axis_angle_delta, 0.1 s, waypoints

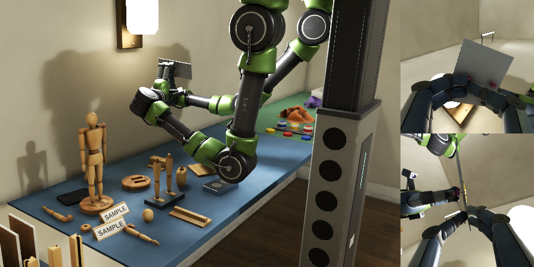R 550 38 384, -37 54 76, 32 -69 65, 0, tips 0 -7 145, 12 7 146, -12 8 146. L 494 67 413, 22 -75 62, 16 -60 -78, 0, tips 0 7 129, 12 -7 131, -12 -7 130. Base. Camera -389 1140 594, 55 -78 -29, -81 -58 3

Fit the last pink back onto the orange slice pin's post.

right position: 0.0 0.0 0.0; rotation: -0.63 -0.76 0.15 0.3; thumb: 0.0 0.4 -0.1; index: 0.0 -0.3 -0.1; middle: 0.0 -0.5 -0.2
left position: -0.2 0.4 -0.3; thumb: 0.0 -0.1 0.0; index: 0.0 0.2 -0.1; middle: 0.0 0.0 0.0
base: -0.1 0.0 0.0
